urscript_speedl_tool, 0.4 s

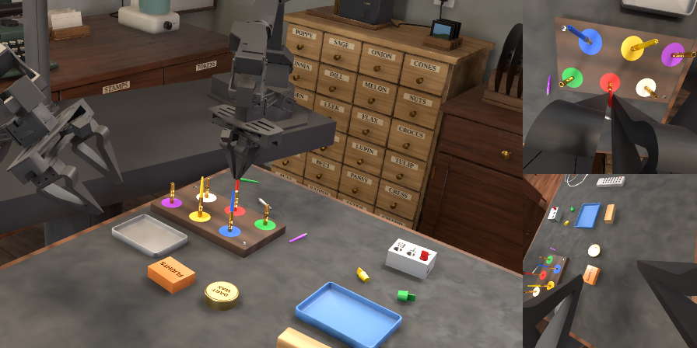R -163 396 747, 64 77 1, -17 15 -97, 66. L 9 500 1067, 0 100 0, -72 0 70, 4. Camera 597, 4 42 90, 100 -10 0

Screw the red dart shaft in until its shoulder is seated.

speedl(in_tool([0.000, 0.000, 0.000, 0.00, 0.00, 0.00]), a=5) # right
rq_move(0) # right
speedl(in_tool([0.000, 0.000, 0.000, 0.00, 0.00, 2.13]), a=5) # left
rq_move(255) # left
